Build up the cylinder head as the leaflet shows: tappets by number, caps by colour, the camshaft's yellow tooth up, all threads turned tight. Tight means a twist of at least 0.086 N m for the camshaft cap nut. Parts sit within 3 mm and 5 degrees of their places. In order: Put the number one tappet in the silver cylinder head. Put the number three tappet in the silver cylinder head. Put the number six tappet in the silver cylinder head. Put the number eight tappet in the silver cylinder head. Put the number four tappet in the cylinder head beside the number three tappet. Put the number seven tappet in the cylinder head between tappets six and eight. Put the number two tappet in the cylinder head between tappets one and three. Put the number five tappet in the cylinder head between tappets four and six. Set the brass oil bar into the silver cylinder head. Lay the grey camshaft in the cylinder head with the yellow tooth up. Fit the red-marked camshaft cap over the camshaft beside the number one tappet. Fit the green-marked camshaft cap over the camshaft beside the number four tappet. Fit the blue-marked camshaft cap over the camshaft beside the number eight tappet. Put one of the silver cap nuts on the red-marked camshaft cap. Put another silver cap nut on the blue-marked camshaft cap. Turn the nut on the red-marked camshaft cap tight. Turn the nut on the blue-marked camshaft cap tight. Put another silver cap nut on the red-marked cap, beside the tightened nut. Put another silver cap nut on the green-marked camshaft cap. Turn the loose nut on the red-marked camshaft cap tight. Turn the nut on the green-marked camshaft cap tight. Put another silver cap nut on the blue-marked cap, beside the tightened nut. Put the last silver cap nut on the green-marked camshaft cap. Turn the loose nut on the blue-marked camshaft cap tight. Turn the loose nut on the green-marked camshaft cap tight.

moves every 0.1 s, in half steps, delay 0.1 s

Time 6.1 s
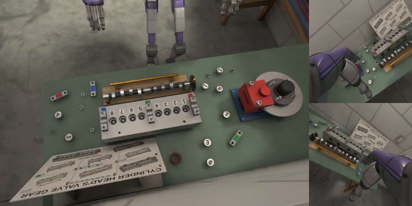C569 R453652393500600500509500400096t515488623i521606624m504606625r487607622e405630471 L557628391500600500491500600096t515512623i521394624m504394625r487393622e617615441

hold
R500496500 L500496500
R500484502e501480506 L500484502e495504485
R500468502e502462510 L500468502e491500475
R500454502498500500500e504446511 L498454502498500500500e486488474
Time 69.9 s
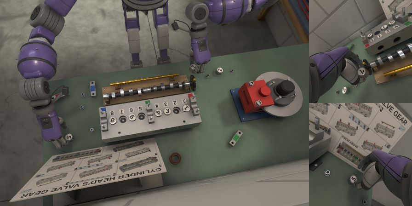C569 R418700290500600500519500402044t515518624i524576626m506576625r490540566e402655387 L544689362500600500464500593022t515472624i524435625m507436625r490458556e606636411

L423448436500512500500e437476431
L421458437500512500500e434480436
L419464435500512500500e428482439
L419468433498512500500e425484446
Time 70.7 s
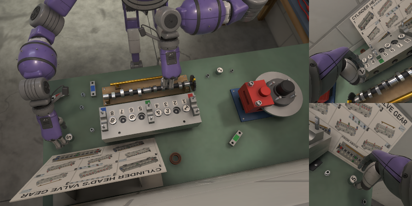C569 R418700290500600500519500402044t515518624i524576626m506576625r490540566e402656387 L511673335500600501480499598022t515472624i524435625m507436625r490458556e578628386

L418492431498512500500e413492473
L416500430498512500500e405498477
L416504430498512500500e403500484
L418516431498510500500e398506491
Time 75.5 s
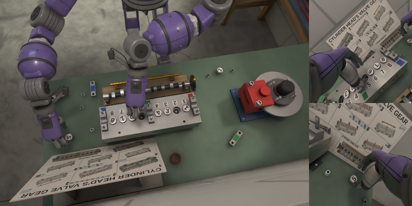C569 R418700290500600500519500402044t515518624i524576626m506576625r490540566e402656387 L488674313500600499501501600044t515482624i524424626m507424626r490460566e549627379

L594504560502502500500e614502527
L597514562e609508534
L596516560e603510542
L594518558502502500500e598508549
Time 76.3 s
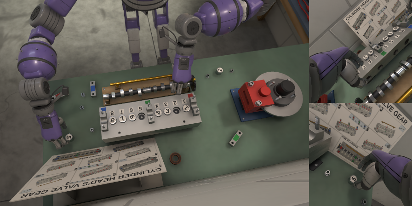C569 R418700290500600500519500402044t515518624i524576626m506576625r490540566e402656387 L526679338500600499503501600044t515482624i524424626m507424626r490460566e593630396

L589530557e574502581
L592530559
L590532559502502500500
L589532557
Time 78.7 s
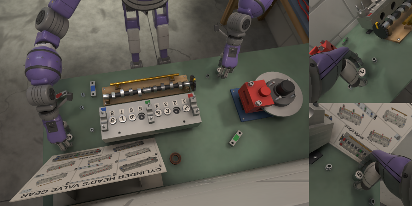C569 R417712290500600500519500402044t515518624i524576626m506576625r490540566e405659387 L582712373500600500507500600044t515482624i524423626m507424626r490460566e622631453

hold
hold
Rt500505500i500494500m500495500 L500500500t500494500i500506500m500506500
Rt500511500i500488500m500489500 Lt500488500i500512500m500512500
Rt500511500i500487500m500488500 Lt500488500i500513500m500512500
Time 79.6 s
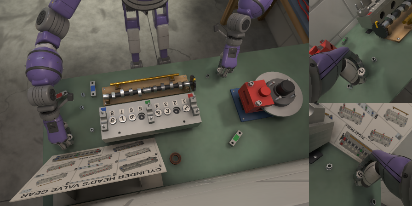C569 R417713289500600500519500402025t515526625i524566626m506567626r490540566e406660387 L582713373500600500507500600026t515474624i524433625m506434625r490460566e622632453

Rt502521493i498489497m499490496 Lt501483495i499509497r500500497
Rr500500497 Lt501482495i498510498m500509497r500500497
Rt502521494i498488497m499490497r500500497 Lr500500497
Rt502520494m500490497 Lr500500497
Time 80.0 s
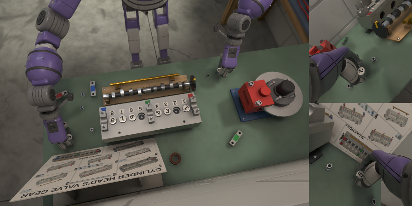C569 R417713289500600500519500402022t515528624i523564625m506565625r490540563e406660387 L582713373500600500507500600023t515471624i524434625m506435624r490460561e622632453

Rr500500497 Lr500499497
hold
R500482500r500501497 L497484496
R500452502500498500500 L494456493i499510497r500499498
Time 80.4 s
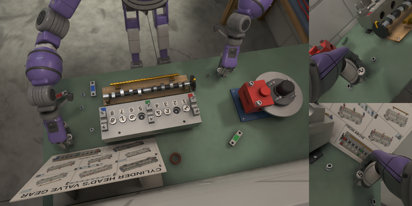C569 R417713289500600500519500402022t515527624i524564626m506565625r490540559e406660387 L582712373500600500507500600023t515471624i523434625m506435624r490459558e622632453

R507422503500496500500 L482432481
R515404505500496500500r500501499 L464422465500498500500
R532396506500494500500 L450420447
R545400509500494500500 L443426440
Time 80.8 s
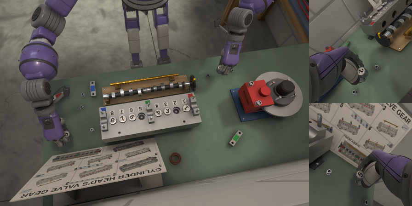C569 R419699290500600500521500402022t515527624i524564626m506565625r490541557e402656387 L578701369500600500506500600022t515471624i524434625m506435624r490458556e622630451

R562410516502494500500r500501499 L440432437500498500500
R574422519502494500500 L438436435e479488408
R584438521502492500500e509488484 L437440433500498500500
R595450523500492500500e517492482 L435444432500498500500
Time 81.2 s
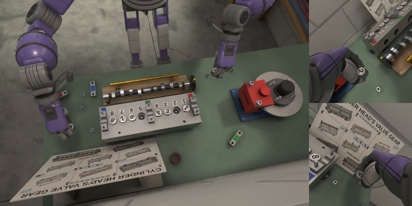C569 R431680293500600500525500403022t515527624i524564626m506565625r490543556e402651384 L566686356500600500505500600022t515471624i524434625m506435624r490458556e619629435

R599462524500494498500e525498481 L432450430500498500500
R603476525500494498500 L432454428
R604488527502494500500 L430460427500498500500
R608494529502494500500 L427462425498498500500
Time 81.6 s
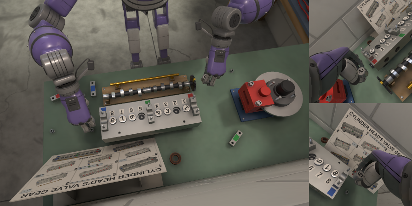C569 R451672298500600500530500405022t515527624i524564626m506565625r490543556e406651380 L552676342500600501504499600022t515471624i524434625m506435624r490458556e611625416

R608502527500494500500 L425474424498498500500
R603512525500494500500 L427488423
R606524527500492500500 L429510425498498500500e420502431
R601536526500492498500 L437540431e425514444
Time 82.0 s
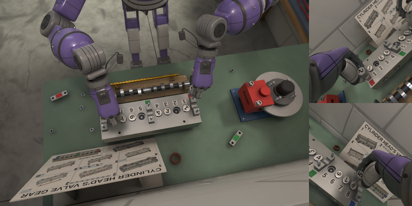C569 R472672303500600500534500406022t515527624i524564626m506565625r490543556e416654376 L537670326500600501502499600022t515471624i524434625m506435624r490458556e597624399

R584552521500494498500 L455566450498498500500
R559568516500496500500 L474584473
R533562510 L492574489498498500500
R513534505500498500500 L500542498
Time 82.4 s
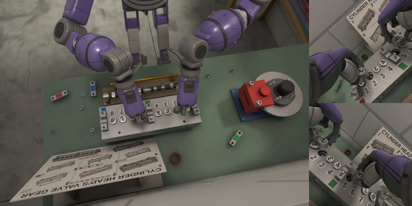C569 R490683308500600500538500407022t515527624i524564626m506565625r490543556e425660375 L527682315500600501501499600022t515471624i524434625m506435624r490458556e584629390

L500508500t500482494r500499500
hold
hold
R500502500 L500502502
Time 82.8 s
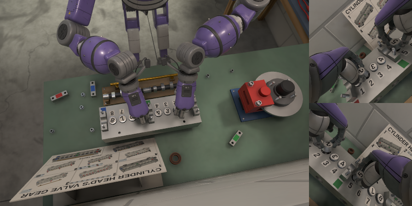C569 R492687308500600500539500408022t515527624i524564626m506565625r490543556e426662376 L526687315500600500500500600022t514471624i524434625m506435625r490457556e583632390

R502506500 L501506504
R502510500 L501510504
R502510500 L500512502
R502510500 L500512502
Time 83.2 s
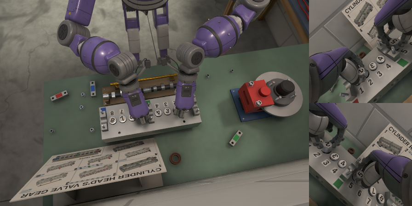C569 R492688308500600500539500408022t515527624i524564626m506565625r490543556e426662376 L526688315500600500500500600022t514471624i524434625m506435625r490457556e584633390

R500510500 L500512500
R500512500 L500512500
R500514500 L500514502
R500512502 L500510500
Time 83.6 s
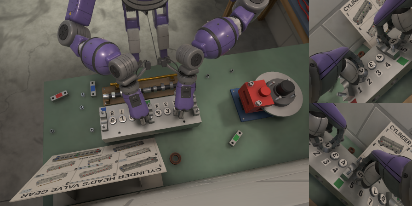C569 R492690308500600500538500408022t515527624i524564626m506565625r490543556e426663376 L526690315500600500500500600022t514471623i524434625m506435625r490457556e583634391

hold
hold
hold
L500500502t503482495
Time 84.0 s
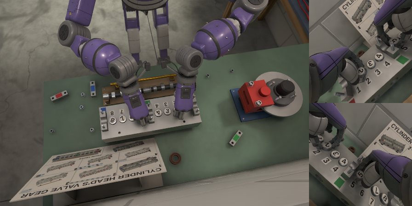C569 R492692308500600500538500408022t515527624i524564626m506565625r490543556e426664377 L526692315500600500500500600022t514471623i524434625m506435625r490457556e583635391

R500500500500500500500
hold
hold
hold
hold
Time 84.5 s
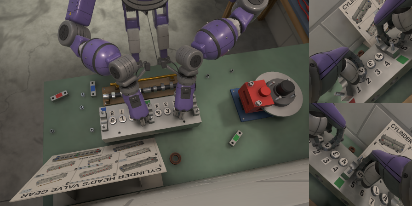C569 R492692308500600500538500408022t515527624i524564626m506565625r490543556e426664377 L526692316500600500500500600022t515471624i524434625m506435625r490457556e583635391

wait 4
Rt501512497i499493498m500494498 Lt501489497i499506498m500505498
Rt500502500i500499500m500499500 Lt500498500i500501500m500501500
Rt500499500i500501500m500501500 Lt500501500i500499500m500499500
Rt500499500i500502500m500502500 Lt500502500i500499500m500499500
Rt500499500i500502500m500502500 Lt500502500i500498500m500498500
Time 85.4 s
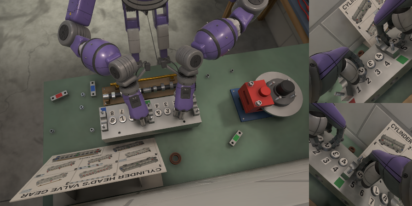C569 R492692308500600500538500408025t515525624i524564626m506566626r490543556e426664377 L526692316500600500500500600025t514472624i524432625m506433625r490457556e583635391

Rt500498500i500503500m500502500 Lt500503500i500498500m500498500
Rt500494500i500510500m500505500r500499503 Lt500506500i500495500m500496500r500501503
Rt500495500i500510499r500499505 Lt501506500r500501505
Rt500498500i500509499r500499505 Lt501506500r500501505
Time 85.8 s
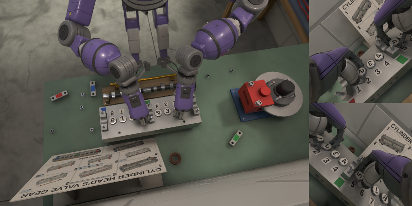C569 R492692308500600500538500408031t515523624i523568626m506569626r490542556e426664377 L526692316500600500500500600031t514476624i524429625m506430625r490457557e583635391

Rr500499506 Lt501502500m500499500r500501505
R502492500i501503500r500499505 L500494502t500500501r500501505
R502476500r500499504 L498476511i499500500r500501504
R502456502i501500500 L495462526t500499500i500501500
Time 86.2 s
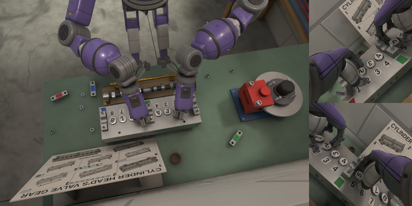C569 R491691308500600500538500408038t515521624i523575625m506572626r490541564e426664377 L526692316500600500500500600038t515480624i524427625m506428625r490459564e584635391

R502444502 L490462549i500501500
R500450500i500497500 L489474555
R500470500 L493486536
L498496509502500500500
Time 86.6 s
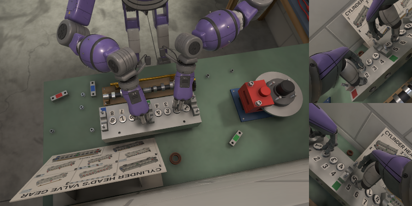C569 R492681308500600500538500408038t515521624i524575625m506572626r490540566e427660374 L525685324500600499500501600037t515479624i524427625m506428625r490459566e588632393

hold
hold
hold
hold
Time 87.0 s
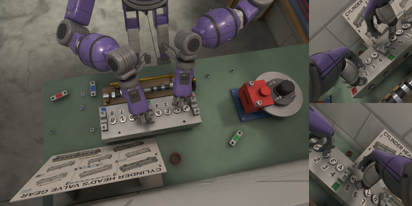C569 R492680308500600500538500408037t515521624i524573625m506572626r490540566e427659374 L524684325500600500500500600037t515479624i524427625m506428625r490459566e588632393

L498500502
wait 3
Li500499500
Lt500506502i499492502m499507497
Lt499517502i496481502m499519483
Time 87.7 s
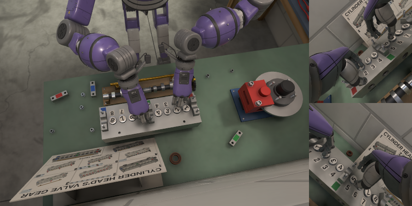C569 R492680308500600500538500408037t515521624i524573625m506572626r490540566e427659374 L524684326500600500500500600037t515479624i524427625m506428625r490459566e588632393

Lt500526500i494473499m500527464
Lt500526497i494477496m501519458
Li495486497m501508473
Lm501501486
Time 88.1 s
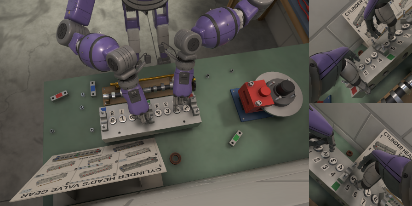C569 R492680308500600500538500408037t515521624i524573625m506572626r490540566e427659374 L524684326500600500500500600066t515508624i517398625m506456583r490459566e588632393

Lm500501494
Lm500500496
Ri500499500
Rt500499500i500502501m500499499
Rt500492501i498511502m499489492
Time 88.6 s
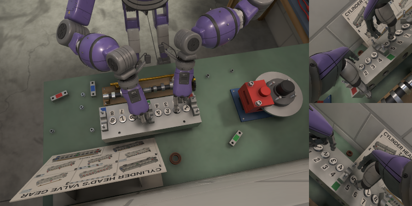C569 R492680308500600500538500408037t515521624i524573625m506572626r490540566e427659374 L524684326500600500500500600072t515512623i515394623m506456574r490459566e588632393

Rt500480501i495522501m499475475
Rt500472499i493527498m500474463
Rt501476498i494521497m501486464
Ri496511497m501498477
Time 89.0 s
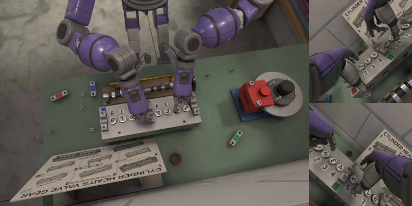C569 R492680308500600500538500408060t515497625i518599626m505545593r490540566e427659374 L524684326500600500500500600072t515512623i515394623m506456574r490459566e588632393

Rm501499490
Rm500499494
hold
hold
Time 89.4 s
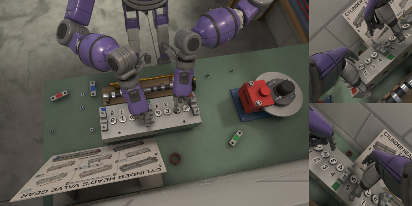C569 R492680308500600500538500408070t516488623i515603625m506543576r490540566e427659374 L524684326500600500500500600072t515512623i515394623m506456574r490459566e588632393

hold
R493502508t500506501i500498500 L500502508t500499501i499506502
R487506517500502500500t500511501i500493501 L501504516498498500500t500493501i499514502
R481508524500504500500t500515501i500489500 L502504520498496498500t500489501i500517501
R477508527498504500500t499513500 L503504522t500486501i500512500e509496506
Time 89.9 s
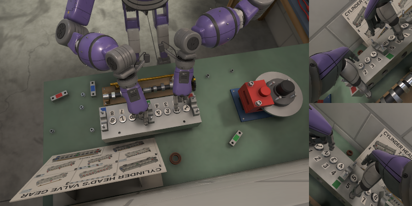C569 R491681310500600500538500408061t516494624i515597626m506543574r490540566e425660375 L524684327500600500500500600067t515511623i515401625m506456574r490459566e589632393

R474510530498504500500t499512500i500496498 L503506526500496500500i500510500
R472512532500504498500t500513500i500494499 L504508528498496500500i500512500
R472512534500504498500t500512500i500489500 L502510530498494500500t500497498i500512500
R471510537498506500500t500511500i500487500 L503508532498494500500t500492500i500512500
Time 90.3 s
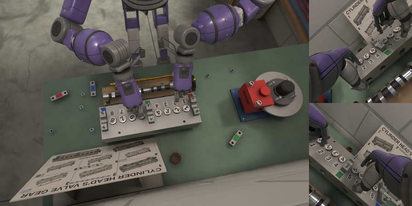C569 R486683316500600499535498406040t515511624i515588625m506543574r490540566e419662379 L525686332500600498497502600044t515496625i515418626m506456574r490459566e591633395

R471510537498506500500t500509500i500488500 L503508534t500489500i500511500
R470512535t500508500i500488500 L503508534500496498500t500489500i500506500
R470512535500504498500t500499500i500498500 L503510534498494498500t500490500i500504500
R470512535498506500500t501507498i501491498m500500498r500500499 L503508534498494500500t500490500
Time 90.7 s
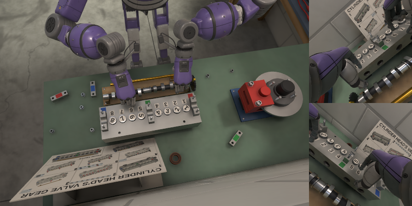C569 R480685323501600497532497405020t515523625i515573625m506543574r490540566e411664385 L526687339500600497494503600027t515486625i515432626m506456574r490459566e593634397

R473512536498506500500t500503500i500496500m500501500r500500501 L503508534498494500500t500497500e510502508
R471512537500506500500t500505499i500495499r500501500 L505508534t501495499i501507498m500500499
R470512535500506498500t501511498i501490498m500500498r500501498 L503510534498494500500t500498500i500501500m500500501
R470512535t500499500i500501500m500500501r500499500e460488533 L503510534t500497500i500502500m500500501
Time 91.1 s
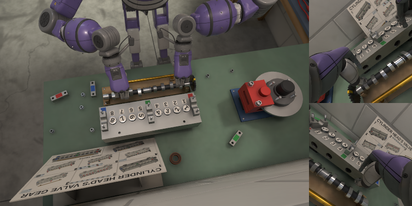C569 R474687331501600496528496404013t515527624i516567625m506544574r490540566e404665392 L526689346500600495490505599018t515478624i515434625m506456574r490459566e595636399

R471512537498504500500t500505499i500496499m500500499r500499499 L503510534500494498500t501490498i501508498m500500498r500500498
R471512537498506500500t499494502i498505502m500500502r500500501 L503508534500494498500t500499500i500499500m500500499r500500501
R471512537i499503501 L503508534498494498500t499499500m500500501r500500501
R470510535498504500500r500500501 L503508534498496500500t499502501i499493501m500500501
